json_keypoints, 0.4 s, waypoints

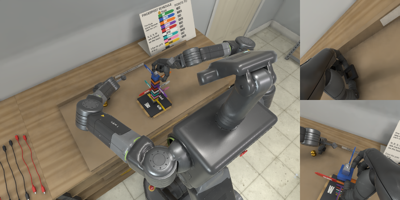R 402 -57 250, 0 44 -90, 100 0 0, 19, tips 17 23 107, 17 69 109, 6 45 63, -10 42 56, -22 42 51. L 619 180 11, -3 14 -99, -98 -20 0, 19, tips 17 -23 106, 17 -70 107, 6 -44 74, -10 -40 66, -22 -39 59. Base. Camera -76 328 1004, 43 -31 -85, -57 -82 1
{"right": {"points": [401.6, -109.3, 357.4, 382.6, -56.6, 249.6, 421.4, -56.6, 249.7], "thumb": [16.9, 22.9, 107.3], "index": [17.0, 68.8, 108.7], "middle": [6.4, 44.6, 62.8], "ring": [-9.7, 42.4, 55.8], "little": [-22.0, 42.0, 50.7]}, "left": {"points": [622.0, 164.0, 130.2, 599.8, 176.6, 11.3, 638.2, 184.3, 11.4], "thumb": [16.9, -23.0, 106.1], "index": [16.9, -70.4, 107.1], "middle": [6.3, -43.7, 74.2], "ring": [-10.0, -40.5, 65.8], "little": [-21.8, -39.4, 59.2]}, "base": [0.0, 0.0, 0.000]}

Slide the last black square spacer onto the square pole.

{"right": {"points": [434.9, -189.9, 365.8, 390.5, -136.6, 265.3, 435.1, -136.8, 255.8], "thumb": [16.3, 18.7, 106.2], "index": [16.0, 75.1, 107.7], "middle": [6.4, 42.9, 71.1], "ring": [-9.7, 40.9, 61.0], "little": [-21.5, 40.4, 55.4]}, "left": {"points": [621.2, 163.8, 128.7, 606.6, 178.1, 9.9, 629.1, 182.6, 9.9], "thumb": [17.0, -29.8, 104.0], "index": [18.4, -61.6, 104.5], "middle": [6.3, -43.7, 71.2], "ring": [-10.0, -40.5, 63.3], "little": [-20.8, -39.4, 57.2]}, "base": [0.0, -0.1, 0.000]}
